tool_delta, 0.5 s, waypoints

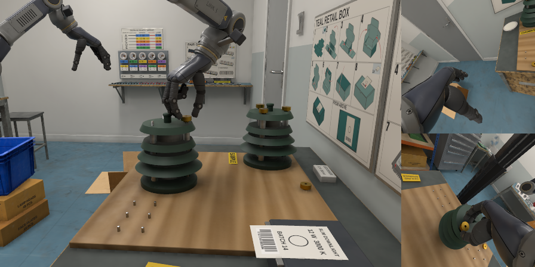R -34 127 705, 0 100 0, -92 0 -40, 27, tips 15 26 124, 24 68 125, 7 67 125, -10 40 66, -22 40 59. L -383 32 1081, 0 100 0, -79 0 -62, 96, tips 15 12 123, 21 -106 124, 4 -106 125, -13 -107 122, -28 -104 102. Base. Camera 321, 0 25 97, 100 0 0

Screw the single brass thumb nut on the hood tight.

R500500505501501544492t500502500i500494500m500495500r500500500l500500499 L499499500 B500500500
